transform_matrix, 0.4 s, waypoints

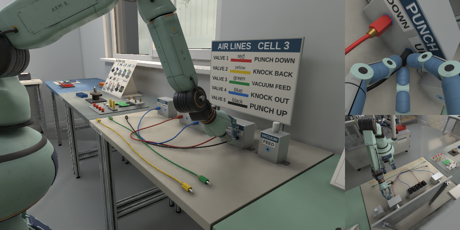R 605 -200 51, 78 1 -63, 29 -89 36, 8, tips 0 -10 148, 13 7 146, -9 6 148. Base. Camera -2 -705 349, 55 79 -28, 82 -57 0
matrix: 0.553 0.295 0.779 0.605 0.463 -0.886 0.007 -0.200 0.693 0.357 -0.627 0.051; gripper: 0.008; thumb: 0.000 -0.010 0.148; index: 0.013 0.007 0.146; middle: -0.009 0.006 0.148
base: 0.000 0.000 0.000

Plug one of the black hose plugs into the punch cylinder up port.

matrix: 0.547 0.290 0.785 0.599 0.463 -0.886 0.004 -0.200 0.697 0.361 -0.619 0.048; gripper: 0.000; thumb: 0.000 0.003 0.142; middle: 0.006 -0.003 0.140
